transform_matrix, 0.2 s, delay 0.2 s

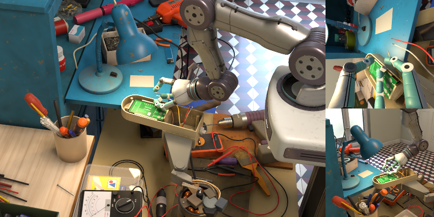R 432 -153 45, 77 -32 -56, -46 34 -82, 24, tips 0 -19 123, 16 9 123, -16 9 123. Camera 310 1024 1103, 7 -73 -68, -99 -13 4
matrix: -0.450 -0.456 0.768 0.432 -0.885 0.340 -0.318 -0.153 -0.116 -0.823 -0.556 0.045; gripper: 0.024; thumb: 0.000 -0.019 0.123; index: 0.016 0.009 0.123; middle: -0.016 0.009 0.123

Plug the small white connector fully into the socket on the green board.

matrix: -0.450 -0.455 0.768 0.431 -0.885 0.343 -0.316 -0.150 -0.120 -0.822 -0.557 0.046; gripper: 0.018; thumb: 0.000 -0.016 0.121; index: 0.012 0.006 0.121; middle: -0.011 0.007 0.121
